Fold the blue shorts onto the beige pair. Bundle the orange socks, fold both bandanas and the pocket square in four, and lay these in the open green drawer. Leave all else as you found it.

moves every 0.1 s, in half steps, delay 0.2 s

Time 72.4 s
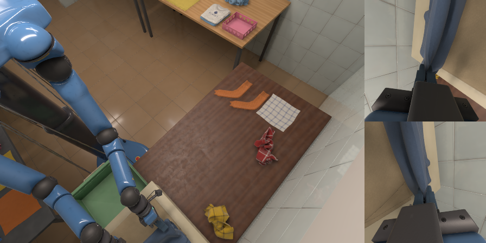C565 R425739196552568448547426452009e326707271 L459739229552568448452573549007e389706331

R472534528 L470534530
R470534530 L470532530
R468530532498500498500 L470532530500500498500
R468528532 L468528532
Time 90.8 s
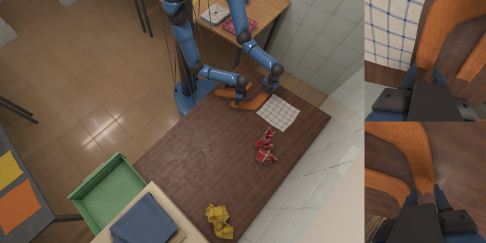C565 R573798423501600499478500403044e502744462 L627798439501600500425501566043e584731506

R498534500 L500532500
R498526500 L500524500500502500500
L498512500
hold
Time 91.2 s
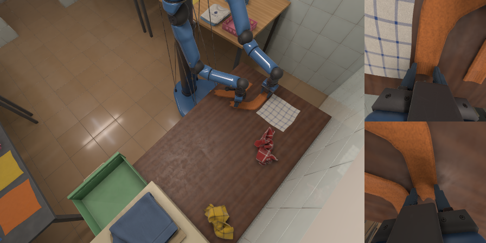C565 R573805423500600500478500402044e503744462 L627805439500600500430500571043e585729505

hold
R500500500
L500502500
R500502500
L500502500
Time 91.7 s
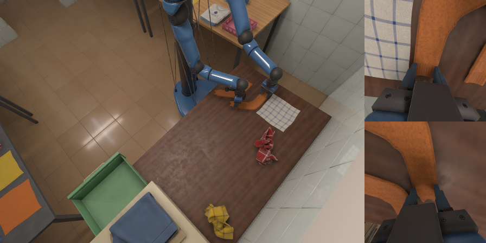C565 R573805423500600500478500402044e503744462 L627805439500600500430500571043e585729505

R500502500 L500502500
R500502500 L500504500
R500502500 L500504500
L500506502
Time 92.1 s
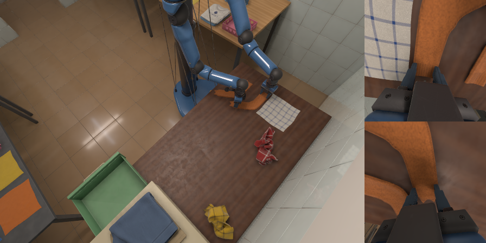C565 R573806423500600500478500402044e503744461 L627806439500600500430500571043e585729505

R500502500 L500506500
L500506500
R500502500 L500508500
R500502500
